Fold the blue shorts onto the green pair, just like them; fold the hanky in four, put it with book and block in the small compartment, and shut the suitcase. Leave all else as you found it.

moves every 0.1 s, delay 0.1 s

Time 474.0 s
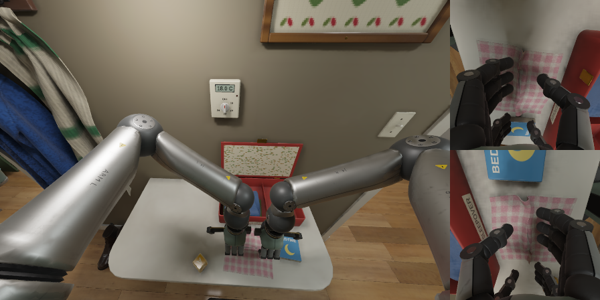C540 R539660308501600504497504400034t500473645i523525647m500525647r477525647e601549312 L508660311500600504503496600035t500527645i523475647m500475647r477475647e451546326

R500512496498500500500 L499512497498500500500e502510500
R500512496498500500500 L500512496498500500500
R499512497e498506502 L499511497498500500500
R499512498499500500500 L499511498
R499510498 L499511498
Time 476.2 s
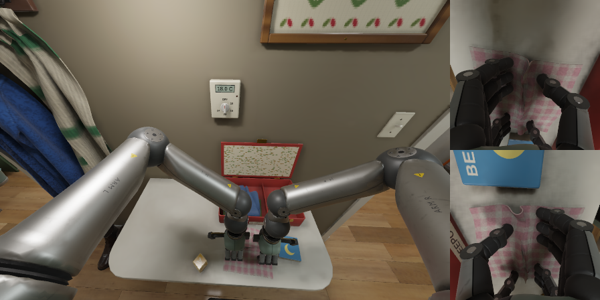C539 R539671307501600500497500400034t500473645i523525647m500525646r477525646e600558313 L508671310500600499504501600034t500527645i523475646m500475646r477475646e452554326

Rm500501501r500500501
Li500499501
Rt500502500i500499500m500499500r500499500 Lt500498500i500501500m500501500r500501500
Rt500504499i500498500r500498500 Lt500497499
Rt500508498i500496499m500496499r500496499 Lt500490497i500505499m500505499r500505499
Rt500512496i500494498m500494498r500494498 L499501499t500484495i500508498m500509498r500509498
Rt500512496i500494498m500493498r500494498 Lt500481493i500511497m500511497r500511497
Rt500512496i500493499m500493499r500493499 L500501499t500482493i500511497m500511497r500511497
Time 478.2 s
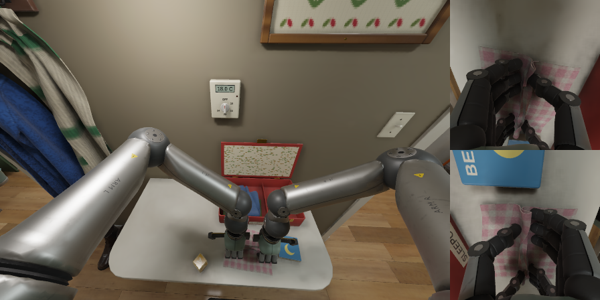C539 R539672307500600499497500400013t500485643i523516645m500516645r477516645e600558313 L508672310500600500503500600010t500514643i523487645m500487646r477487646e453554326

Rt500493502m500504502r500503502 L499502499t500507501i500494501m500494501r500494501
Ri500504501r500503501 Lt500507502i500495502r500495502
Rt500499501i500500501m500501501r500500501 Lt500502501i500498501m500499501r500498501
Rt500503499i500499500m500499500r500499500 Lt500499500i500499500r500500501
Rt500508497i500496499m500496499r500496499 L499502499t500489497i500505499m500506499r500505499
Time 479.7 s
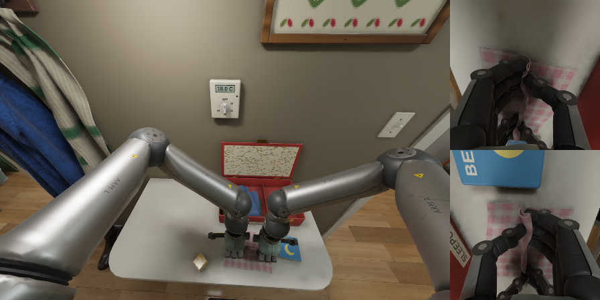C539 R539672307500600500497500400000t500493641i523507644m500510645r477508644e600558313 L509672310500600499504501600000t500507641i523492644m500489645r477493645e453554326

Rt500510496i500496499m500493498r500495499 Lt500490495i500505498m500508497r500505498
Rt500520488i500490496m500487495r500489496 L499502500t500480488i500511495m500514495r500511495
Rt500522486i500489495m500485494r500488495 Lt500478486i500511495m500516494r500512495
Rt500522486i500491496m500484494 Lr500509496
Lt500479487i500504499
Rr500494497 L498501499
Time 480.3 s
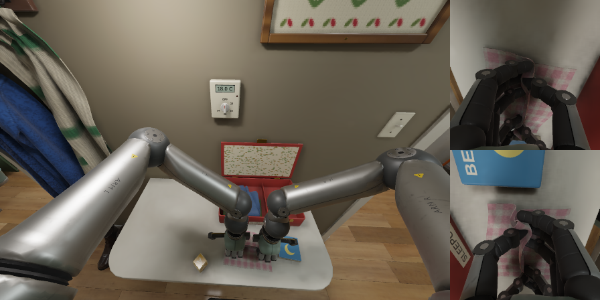C539 R539672307500600500497500400000t500495641i523497640m500511645r477501642e600558313 L509672310500600499504501600000t500505641i523502640m500489645r477498643e453554326

Ri500499500m500482494 Lm500518494
L498502499t500479487
Lr500508497
hold
Rt500521487 Li500501500r500508496
Lt500478486m500519493
Ri500499500
R500502498r500494497 Lr500508496
R500501498
R500498498t500521486m500481493 L498499499
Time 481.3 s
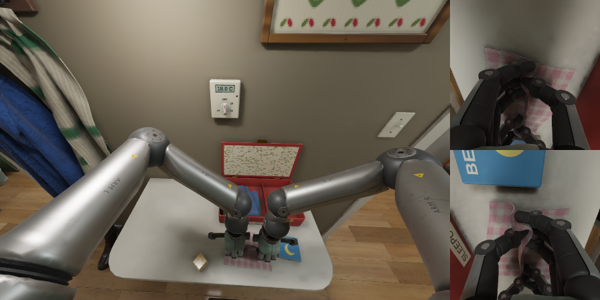C539 R539672307500600500497500400000t500496641i523495640m500511645r477500642e600558312 L509672310500600499504501600000t500504641i523505640m500488646r477499643e453554326

R500495499r500493497 L498495499
R500492499i500499499 L498492499501500500500i500501500
R500489499501500500500 L499490499m500521492
R501488499i500499500 L499488500502499500500r500509496
R501488499501500500500 L499487500m500522491
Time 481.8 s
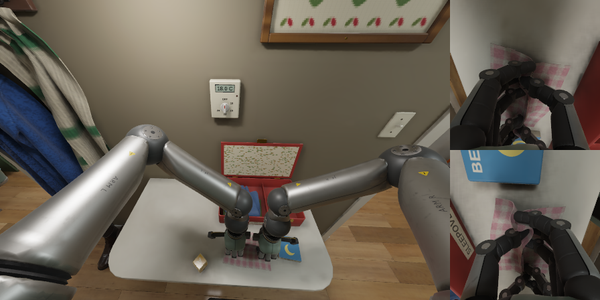C540 R539668307500600500497500400000t500497641i523494639m500512646r477499642e600556312 L509668309500600500503500600000t500502640i523505640m500486647r477499643e452552326

R500487500502501500500 L498487500502500500500i500501500m500523491
R500486501502501499500t500521486m500480492 L498487501502500500500t500480487
R500486501502500499500 L499486501502500500500
R500485501502500499500 L499485501503500500500r500509495
R500484503503500500500 L499484503503500500500i500501499m500524490
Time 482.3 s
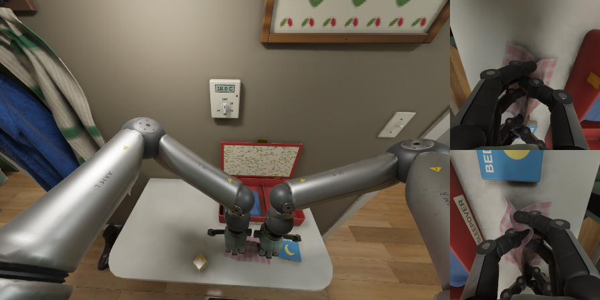C540 R539661308500600504496504400000t500497641i523494640m500512646r477499642e601552312 L509661310500600504503496600000t500500640i523506640m500486648r477499643e452548326

R500483504504500500500m500479492 L499483504504500500500
R500484506504500499500 L499484506505500500500
R500486507505500499500 L499486506505500500500r500509496
R500489508505500499500i500499500r500493497 L499489507504500500500m500526489
R501491508505500499500 L499491507505500500500
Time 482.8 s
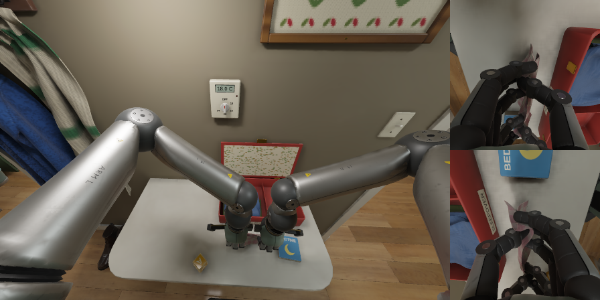C540 R539654312500599512496512401000t500497641i523494640m500512646r477499642e601546311 L509654313500599512503488599000t500498639i523507639m500485649r477500643e452541325

R500494508504500500500 L499493508505500499500i500501500
R500495508504500500500e501494499 L499495508505500499500
R501496509505500500500 L499496508504500500500e501494499
R500497509505500499500 L499497508504500500500r500509495e505494498
R501498509504500499500 L499498508504500500500e503497499
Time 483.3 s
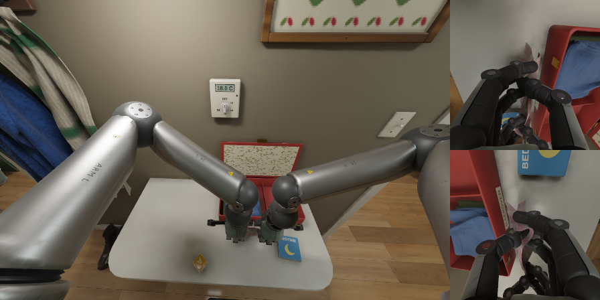C540 R539651317500598520496520402000t500497641i523493640m500512646r477499643e601543311 L509651318501598520503480598000t500497638i523508639m500485649r477501643e453538325

R501498509504500499500 L498498508504500500500
R501499508504500500500 L498498508504500500500t500485490
R500499506503500500500 L498499507503499500500
R500499503 L498500504502499500500
L498500501501500500500t500485490
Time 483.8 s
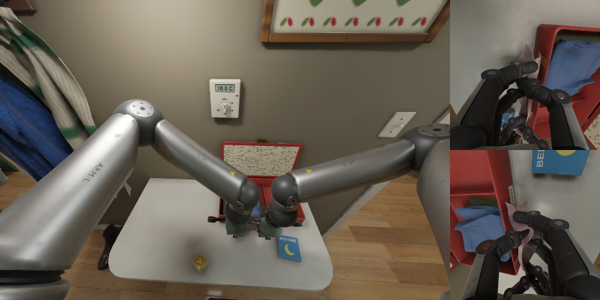C540 R539650321501597525496525403000t500497641i523493640m500512646r477499643e601543311 L509650323501597526503474597000t500496638i523508639m500485649r477501643e454537324

Rt500521486 Lm500527488
R501500499
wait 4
Li500501500
hold
Lt500485490
hold
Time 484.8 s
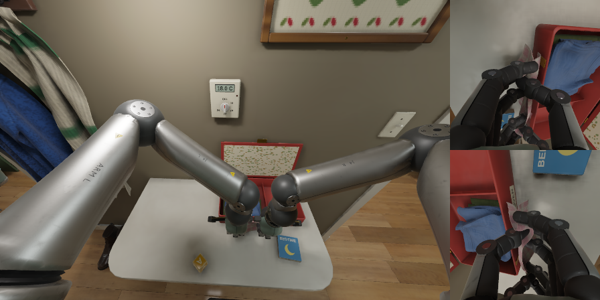C540 R539650322501597526496526403000t500498641i523493640m500512646r477499643e601543311 L509650323501597526503474596000t500495638i523509639m500484650r477501643e454537324

Lr500509495
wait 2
R500502499501500499500 L499501498501500500500
R500504498502500499500 L499504498502500500500
R500506498503500500500 L498506498502500500500
R500506497503500500500 L498506498503500499500
R500506497503500500500 L499506497503500499500
R500507497503500499500m500478492 L499507496503500500500
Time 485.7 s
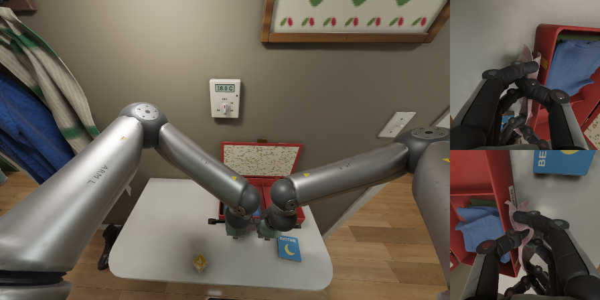C540 R539652321501596529497529404000t500498641i523493640m500512647r477499643e600545312 L510653323501596529503471596000t500495638i523509639m500484650r477501643e456539324

R500508496503500499500 L499507496503500500500
R500507495503500500500r500493496 L499507496503500500500
R499507495504500500500t500522485i500499499 L498507495504500500500
R499499499500500500500 L499499499500500500500m500528487
hold
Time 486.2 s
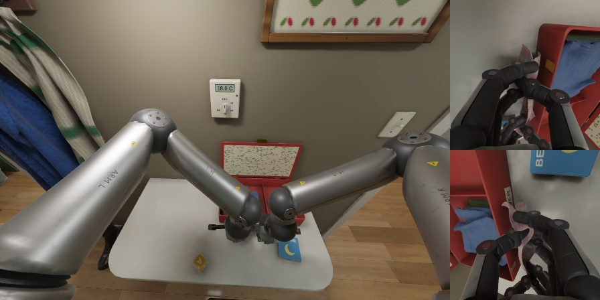C540 R539656320501594535497535406000t500497642i523493640m500512647r477498642e598549313 L510657321501594535503465594000t500494638i523509639m500484650r477501643e460542324

L499497501
Lr500509496
hold
hold
Li500501500
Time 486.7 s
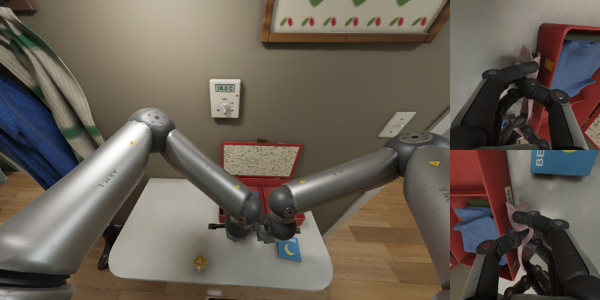C540 R539656320501594533497533406000t500497642i523493639m500512647r477498642e598548313 L510656322501594533503467594000t500494637i523509639m500484650r477502643e459541324

hold
Lm500529487
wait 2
R500500498 L498500498500500499500
R500501498501500502500 L498501497500500498500
R500502497501500503500 L498502497500500497500
R501502496500499503500 L498502496501500496500
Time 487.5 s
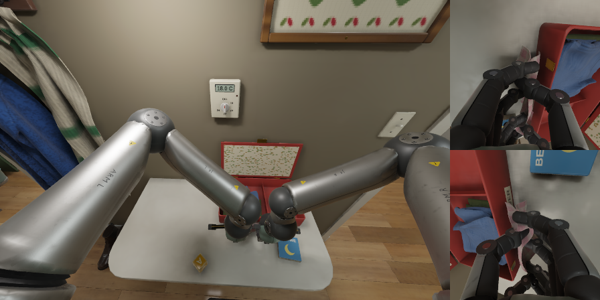C540 R539656320500594534497534406000t500497642i523493639m500512647r477498642e599548313 L510656321502594533503467594000t500494637i523510639m500484650r477502643e459542324

R501502496501499503500 L497502495501501497500t500486491
R500503495501500503500 L497503495501501497500
R500504494501500502500 L497504494501500497500r500509495
R500505493502500502500 L497504493501500497500
R501506492503500502500 L498505492502500498500t500486490
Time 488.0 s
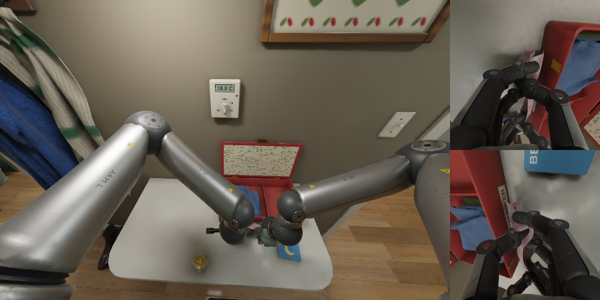C540 R539658319494594535496534406000t500497642i523493639m500512647r477498642e605551310 L510658319508594535502465594000t500494638i523510639m500484650r477502644e456544325

R501506491503500502500 L498506491503500498500
R500506490503500501500 L497506490503500498500
R500506489503500501500e506514495 L497506490503500499500
R500506489503500500500e505517495 L497507489503500499500
R500506489503500500500m500478491e506519494 L497506489503500499500
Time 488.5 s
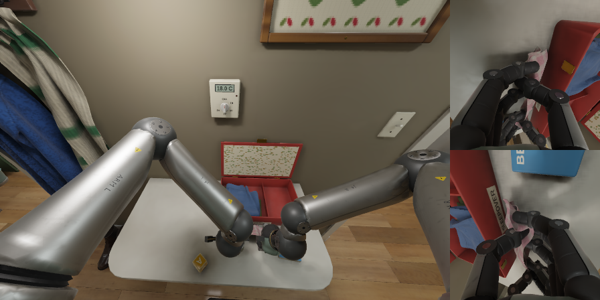C540 R538661314491592539495539408000t500497642i523493639m500512647r477498642e607557308 L510661315511592539501461592000t500494638i523510639m500484650r477502644e459547325

R500506489 L497505489
R500505489502500500500 L497505489502500500500
R499505489 L497506489
R499505489501501500500 L497505490501500500500e503512499
R500504490501501500500 L497504490e500514499
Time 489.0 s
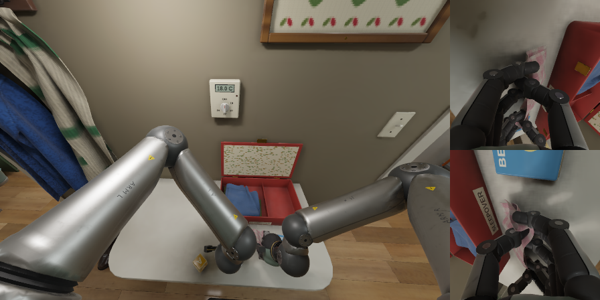C539 R538664309491590542495542409000t500497642i523493639m500512647r477498642e607565307 L509664310512590542501458591000t500494638i523510639m500484650r477502644e465552323

R500504490 L497504490501500500500e499517499
R500504491501500500500 L497504490
R500503491 L498503491
R500503491 L498503491501499500500
R499502492e499508497 L497503492
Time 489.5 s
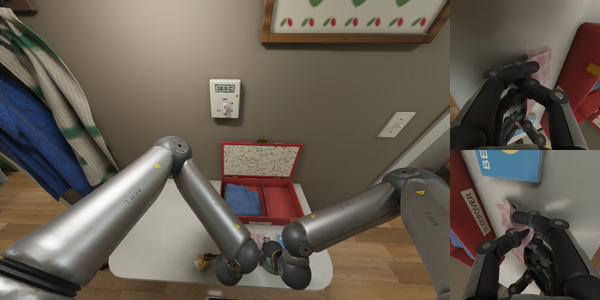C539 R538667305491589544495543410000t500497642i523493639m500512647r477498642e607569307 L509667306512590543501457590000t500494638i523510639m500484650r477502644e467559322

R499501495e501508496 L497502495
R500500497e502504497
Re501500498
hold
R499499499 L499499499
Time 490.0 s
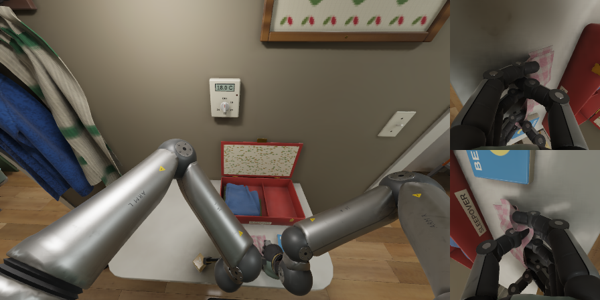C539 R538667303491589544495543410000t500497642i523493639m500512647r477498642e606571306 L509667304511589544500456590000t500494638i523510639m500484650r477502644e469560322

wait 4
R499499499 L499499499
hold
hold
hold
Rt500521486i500501501m500479492r500494497 L497499499t500487491i500499500m500529487r500508495
R500498499t500510493i500509503m500488495r500502500 L496499498t500498498i500491503m500519491r500499498
Rt500492501i500520506m500501498r500514503 Lt500517505i500480506m500505495r500486502
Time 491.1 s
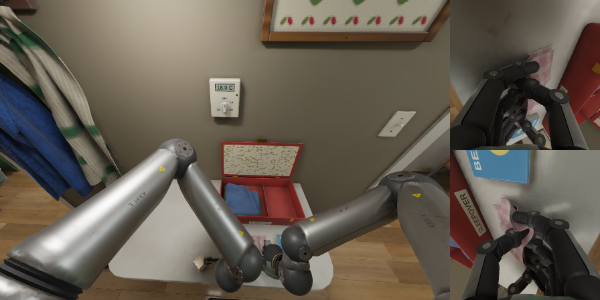C539 R538667303491589544495543410000t500497642i523493639m500512647r477498642e606571306 L509667304511589544500456590000t500494638i523509639m500484650r477502644e469560322

Rt500482503i500521506m500508499r500520504 Lt500527507i500478506m500497496r500481503
R499499498t500480504i500519504m500509500r500519503 L498499499499500499500t500529508i500479505m500495497r500480503
R499499498499500500500m500507501r500511502 L499498499t500522504r500488501
Rt500493501 L499498498499500500500t500509502m500497500
R499498498t500498500r500501500 Lt500502500i500497500r500499500
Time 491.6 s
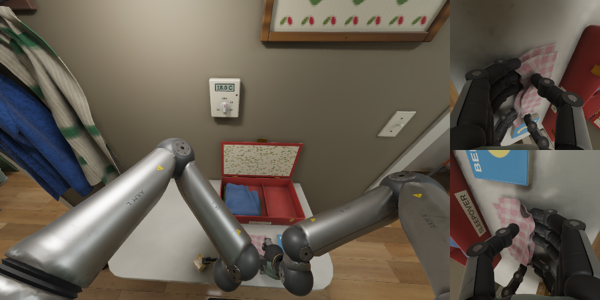C539 R539667302491590543495543410022t500480645i523517646m500519646r477519647e607571306 L509667303512590543500457590022t500520645i523483647m500481646r477481646e468559322

R499498497499500499500t500499500i500502500 L499499497499500500500i500498500m500499500r500499500
R499498496497500499500t500499500i500502500m500501500r500501500 L499499496498500500500t500499500i500498500
R499498495496500500500 L498498494496500500500t500501500
R500497493496500500500t500499500m500501500 L498498493495501501500t500501500i500498500m500499500r500499500
R500497491495500499500m500501500r500501500 L498497492495501501500
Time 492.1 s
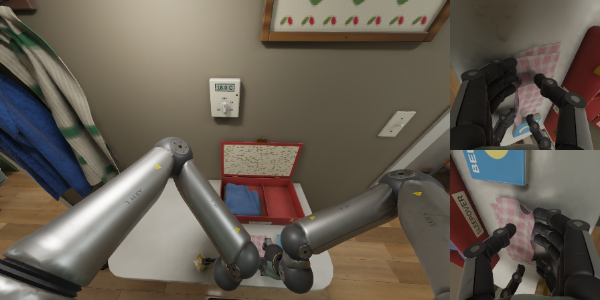C540 R539667301491591539495539408025t500478645i523521646m500521647r477521647e606570307 L509667302511591539500461592026t500523645i523479647m500479646r477479646e466559323

R499497491495500499500t500499500i500501500m500501500 L498497491495500501500
R499497492495500499500r500501500 L497497492495500501500
R500497492494500499500t500499500m500501500r500501500 L497497492494500501500m500499500r500499500
R500496492494500500500 L497497492494500501500
R500496492494500500500 L497497492494500500500
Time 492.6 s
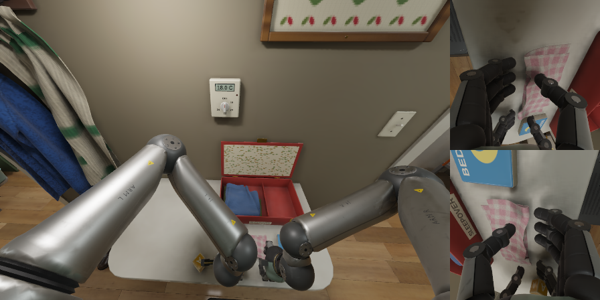C539 R539666297493595531495530405028t500477645i523522646m500522647r477522647e605567308 L508665298509595530502470595028t500523645i523478647m500478646r477478646e462558324

R500495492494500500500 L497496493494500500500
R500494493494500499500t500499500i500501500r500501500 L496495493494500501500t500501500i500499500
R501494493494500499500 L496494493494500501500
R501493494494499500500m500501500 L496493495494500501500m500499500r500499500
R501492496494499500500 L496492497495500501500t500501500
